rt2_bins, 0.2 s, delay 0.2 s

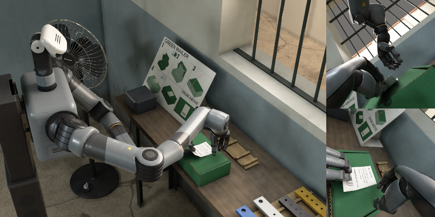R 650 -210 124, -11 -13 -99, 65 74 -17, 25, tips 17 26 123, 25 67 125, 6 67 125, -14 68 121. L 565 -151 100, 80 9 -60, -59 -6 -80, 0, tips 17 -40 123, 24 -54 124, 6 -52 124, -13 -50 120. Base. Camera -28 -1464 1414, 27 75 -61, 94 -35 -1

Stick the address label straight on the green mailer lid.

0 119 136 117 128 128 128 189 128 128 128 128 128 128 128 128 128 128 128 128 127 128 126 128 128 128 255 128 128 128 128 128 128 128 128 128 128 128 128 128 128 128
